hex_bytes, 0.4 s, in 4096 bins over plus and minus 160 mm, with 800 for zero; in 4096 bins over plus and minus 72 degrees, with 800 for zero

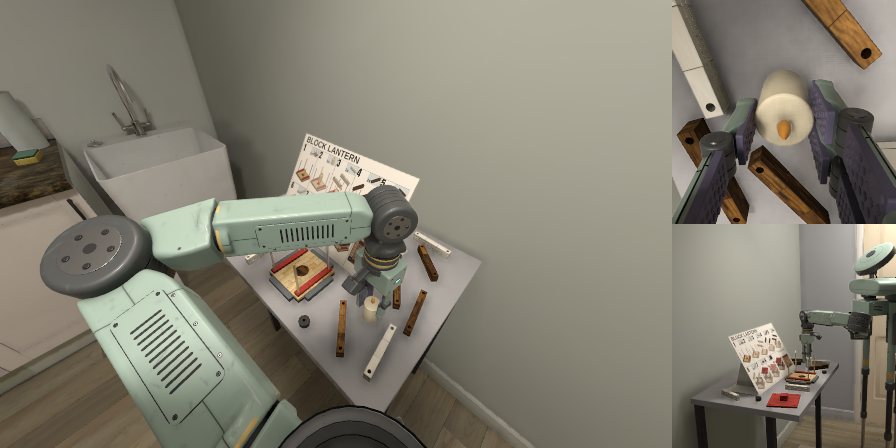R 81 462 289, 0 100 0, -64 0 77, 35. Base. Head 9 39. Camera 1339, 0 63 77, 100 0 0

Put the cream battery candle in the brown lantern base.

80D8217388018017EBBEC800800800800800
